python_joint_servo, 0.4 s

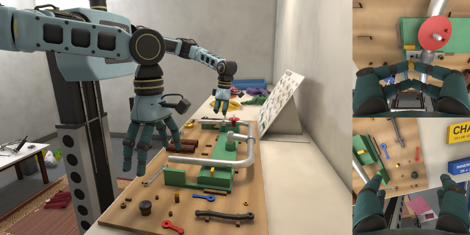R joints 80 83 -92 115 -97 80 -42, 397 -376 165, -1 0 -100, -26 -96 0, 112, tips 19 -66 131, 19 66 131, -19 66 131, -19 -66 131. L joints 75 47 -96 89 -95 78 -48, 467 229 88, -14 0 -99, -1 -100 0, 6, tips 19 11 109, 19 -11 108, -19 -5 107, -19 6 107. Torso joints 749. Base. Camera 585 -776 364, -31 91 -26, 95 30 -6
right.servo_j([1.399, 1.450, -1.610, 2.015, -1.685, 1.398, -0.729])
right.gripper.move(0.112)
right.move_thumb(0.019, -0.066, 0.131)
right.move_index(0.019, 0.066, 0.131)
right.move_middle(-0.019, 0.066, 0.131)
right.move_ring(-0.019, -0.066, 0.131)
left.servo_j([1.301, 0.825, -1.675, 1.553, -1.653, 1.365, -0.846])
left.gripper.move(0.006)
left.move_thumb(0.019, 0.011, 0.109)
left.move_index(0.019, -0.011, 0.108)
left.move_middle(-0.019, -0.005, 0.107)
left.move_ring(-0.019, 0.006, 0.107)
torso.move(0.749)
base.move(0.000, 0.000, 0.000)

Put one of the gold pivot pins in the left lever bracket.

left.servo_j([1.296, 0.827, -1.676, 1.556, -1.660, 1.352, -0.844])
left.gripper.move(0.000)
left.move_thumb(0.019, 0.005, 0.105)
left.move_index(0.019, -0.002, 0.102)
left.move_middle(-0.019, 0.002, 0.103)
left.move_ring(-0.019, -0.001, 0.103)
